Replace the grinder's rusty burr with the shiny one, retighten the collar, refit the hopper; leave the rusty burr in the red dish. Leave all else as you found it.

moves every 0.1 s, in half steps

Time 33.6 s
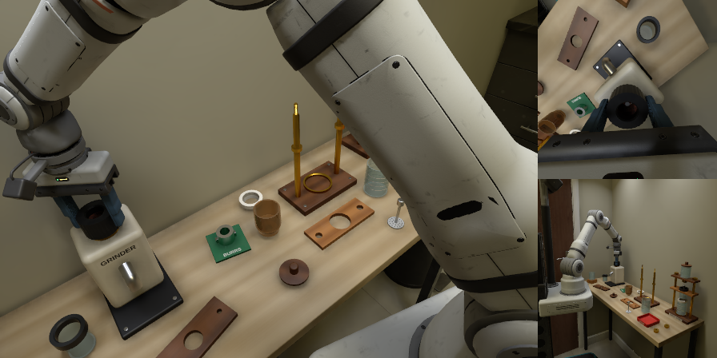C540 R424604350501600499400500490058e499502318

R499492503501392502500
R499490503501390502500
R499490503501390502500
R498490501501390502500
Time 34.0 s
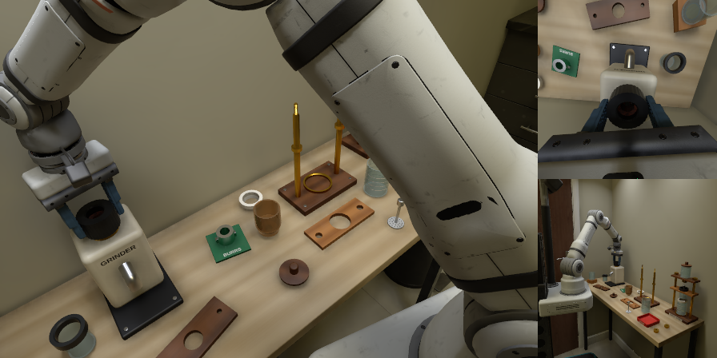C540 R424604350501600499439500421058e499502318

R498490501501390502500
R498490501501390502500
R498490501501392502500
R498490501501392502500
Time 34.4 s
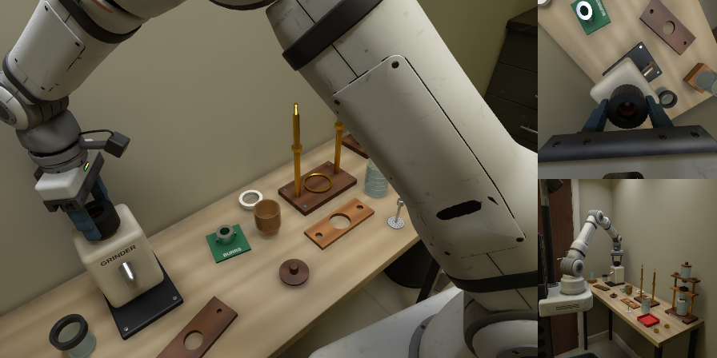C540 R424604350501600500506500400058e499502318

R498490501501390502500
R498490501501390502500
R498490501499390503500
R497490499499390503500
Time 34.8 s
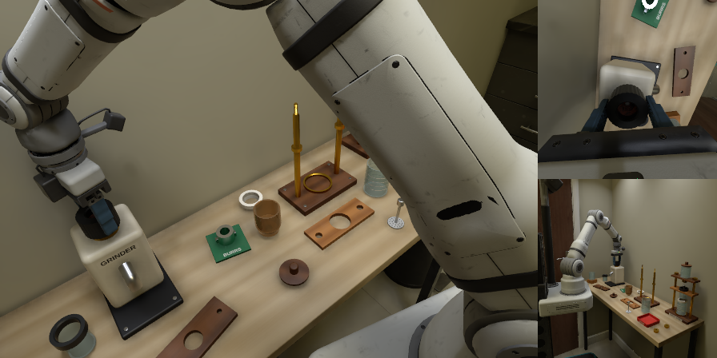C540 R424603350501600500583499445058e499502318

R500496500501392502500
R500502500502398499500
R500502500500436500500
R500500500500478500500
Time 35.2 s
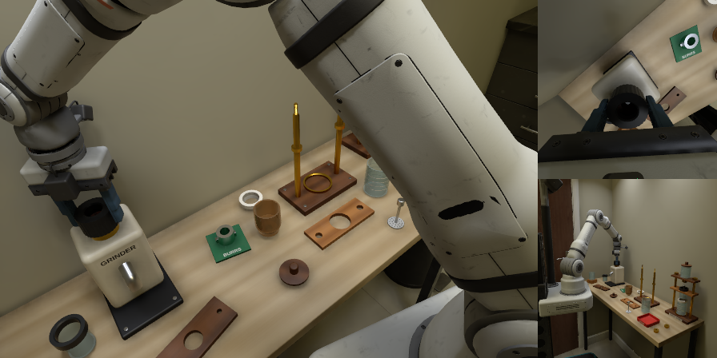C540 R423603350500600500600500509058e499502317

hold
R501500497500500500500
hold
R500496500
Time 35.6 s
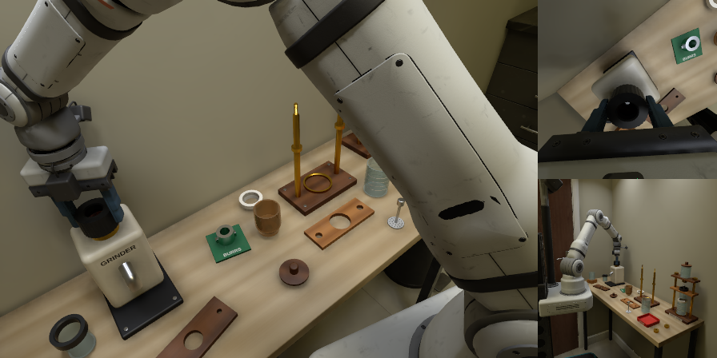C540 R424603350500600500599500511058e499501317

R500480500
R500464500
R504456500
R513456498500502500500
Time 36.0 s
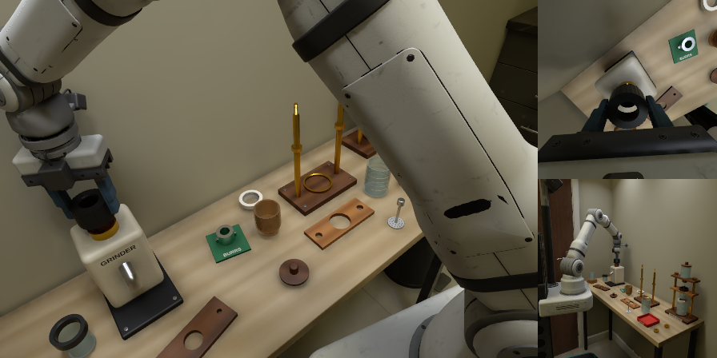C540 R424598350500600500599500511058e502500317

R533472499500516500500
R557494499500530500500
R577514498500534500500
R586526498500536500500
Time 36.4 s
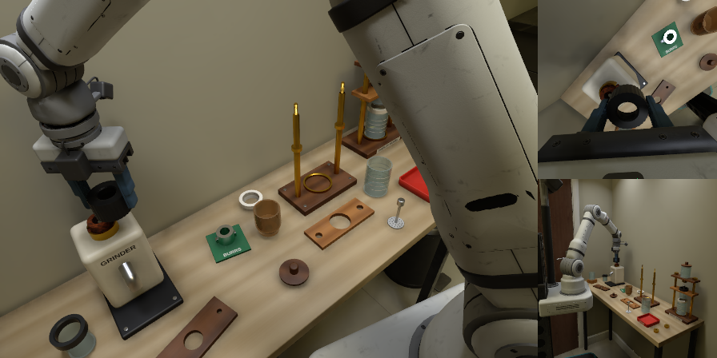C540 R435595350499600500600501493058e510494314

R588538497499536498500
R585544496499536498500
R579552497500536500500
R576558496500536500500
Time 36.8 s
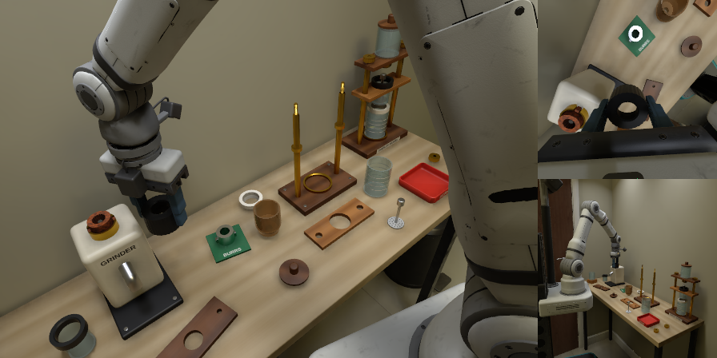C540 R453604349499600500594500466058e519489314

R571564499499536498500
R562570499499536498500
R553578499500536500500
R546584498500536500500
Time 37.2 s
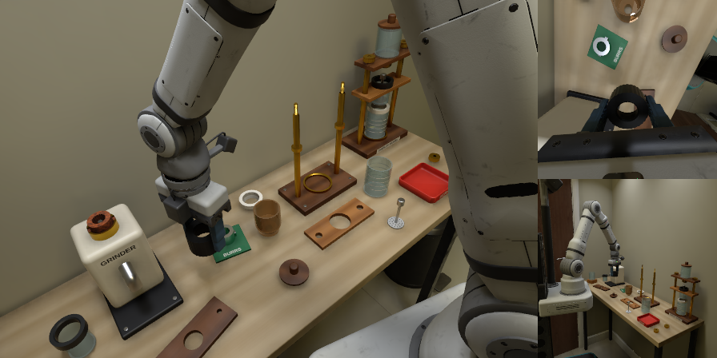C540 R466617349500600500583500444058e518490317

R533588499500536500500
R522590500502536499500
R511584499502536499500
R504574500500536500500
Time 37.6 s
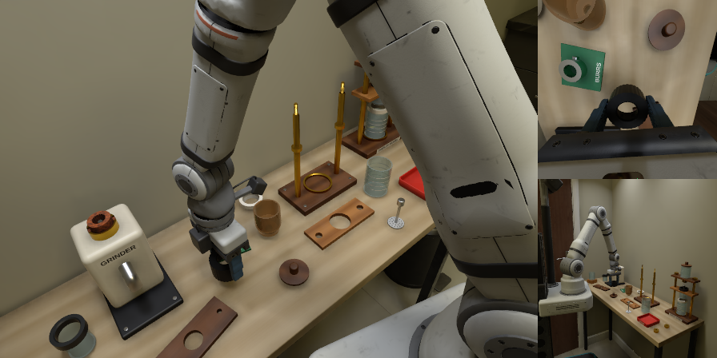C540 R472639349500600500562500422058e509498324

R500556500500536500500
R498540501500534500500
R500524500500520500500
R500516500
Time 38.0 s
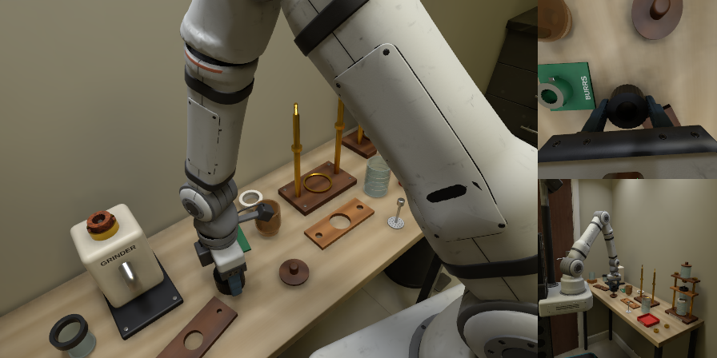C540 R472648349500600500543500410058e502504329

hold
R500506500501500502500
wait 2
R500506500500500500516
hold
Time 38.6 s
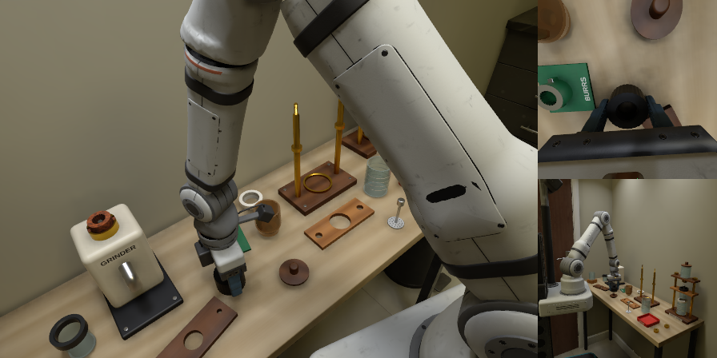C540 R472649349501600500542499409058e502504329

hold
hold
hold
hold
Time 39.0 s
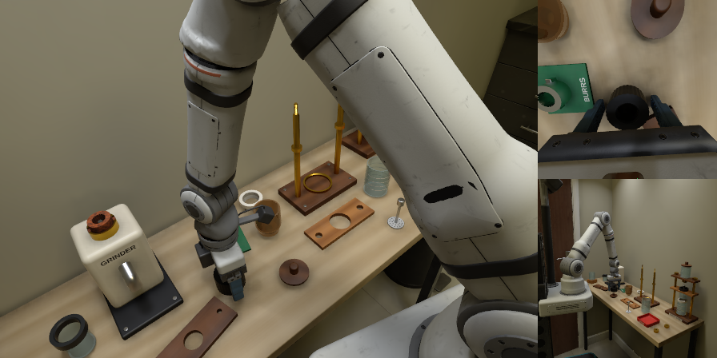C540 R472649349500600500542500409074e502505329

R500500500
hold
hold
R500480500501514502500
R500458500500530500500
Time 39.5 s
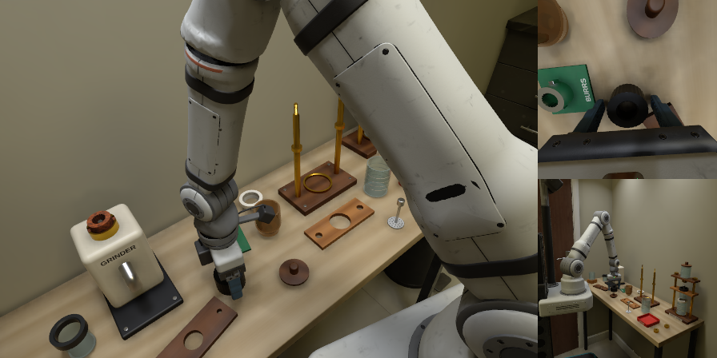C540 R472648349500600500539500408074e503504329

R499432498500536500500
R493414499500536500500
R480408501500536500500
R465410501498536501480
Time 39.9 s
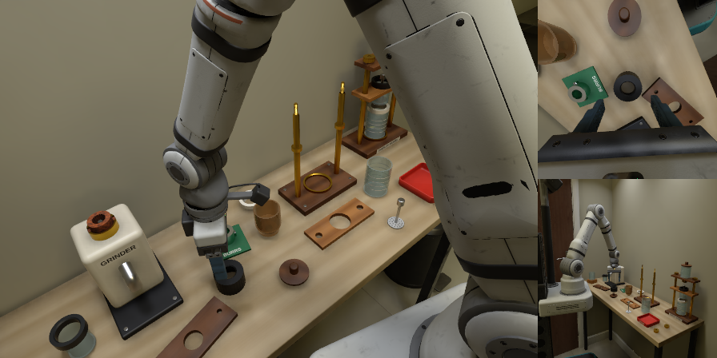C540 R470629349500600500509500400074e513494321

R449416500498536501500
R440422500500536500500
R432430502499536498500
R426436503500536500500
